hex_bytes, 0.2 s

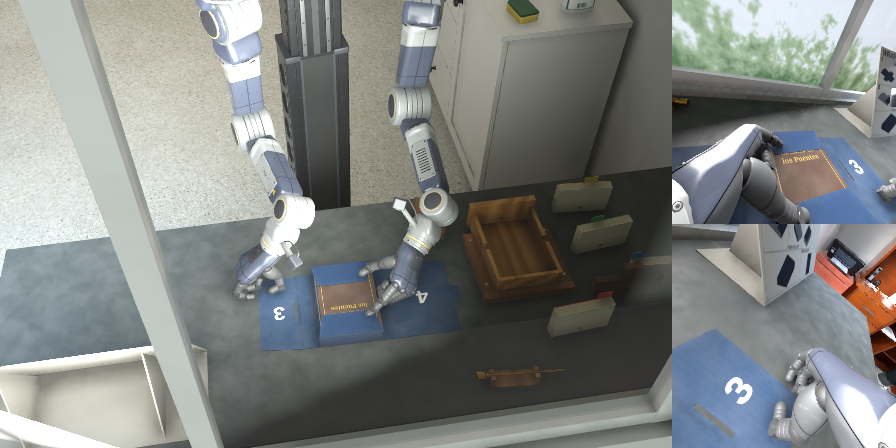R -195 1289 957, 12 99 -5, -96 10 -25, 18, tips 17 24 106, 17 69 107, 6 44 74, -10 40 66, -21 39 60. L 35 1243 928, -77 63 -10, -12 1 99, 64, tips 16 9 123, 15 -97 126, 6 -43 74, -10 -40 66, -22 -39 59. Base. Camera 1285, -2 74 67, 100 3 0

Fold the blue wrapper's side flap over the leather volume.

8087D28148037FB7E5CF480080080080180E8068008008008008008008008008008008008008008008007D3800800800800800800800800800800800800800800800800800800
